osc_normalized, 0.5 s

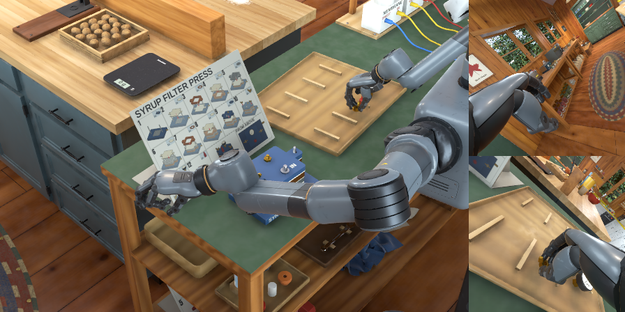R 478 -356 42, 0 0 -100, 100 -8 0, 11, tips 17 33 123, 25 61 125, 6 59 124, -13 38 59. L 544 507 267, 37 24 -90, -78 -45 -44, 46, tips 17 -15 124, 26 -78 125, 6 -78 125, -13 -40 67. Base. Camera -220 1238 1294, 46 -61 -65, -81 -58 -3

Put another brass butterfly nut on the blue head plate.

[0.160, 0.386, 0.326, 0.000, 0.009, 0.079, 1.00, 0.000, 0.000, 0.000, 0.000, 0.000, 0.000, 0.000, 0.000, 0.000, 0.000, 0.000, 0.000, 0.000, 0.000, 0.000, 0.000, 0.000, 0.000, 0.03, 0.000, 0.000, 0.000, 0.000, 0.000, 0.000, 0.000, 0.000, 0.000, 0.000, 0.000, 0.000, 0.000, 0.000, 0.000]
